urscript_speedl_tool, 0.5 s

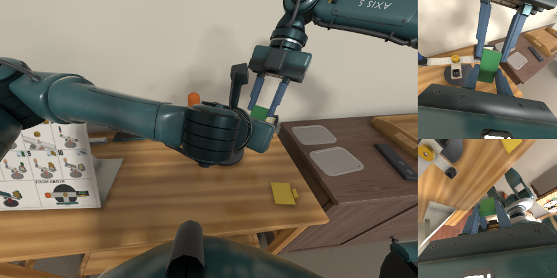R 120 203 321, -28 87 -41, 82 0 -57, 36. L 104 234 297, 49 51 71, 82 0 -57, 35. Base. Head -6 43. Camera 488, 0 68 73, 100 0 0

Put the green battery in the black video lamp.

speedl(in_tool([0.000, -0.001, 0.000, 0.00, 0.00, 0.00]), a=5) # right
rq_move(254) # right
speedl(in_tool([0.000, 0.000, 0.000, 0.00, 0.00, 0.00]), a=5) # left
rq_move(125) # left
set_base([0.000, 0.000, 0.000])
set_head([0.00, 0.00])
